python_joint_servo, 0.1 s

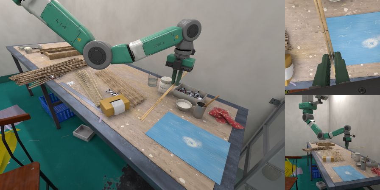R joints 7 42 -15 73 12 -114 -48, 592 27 233, 0 0 -100, 85 -53 0, 10. Torso joints 266. Base. Camera 418 -517 497, 4 84 -54, 100 0 8
arm.servo_j([0.117, 0.734, -0.270, 1.280, 0.201, -1.985, -0.844])
arm.gripper.move(0.010)
torso.move(0.266)
base.move(0.000, 0.000, 0.000)

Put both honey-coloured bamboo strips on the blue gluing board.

arm.servo_j([0.117, 0.733, -0.272, 1.281, 0.199, -1.986, -0.844])
arm.gripper.move(0.009)
base.move(0.037, 0.044, -0.120)
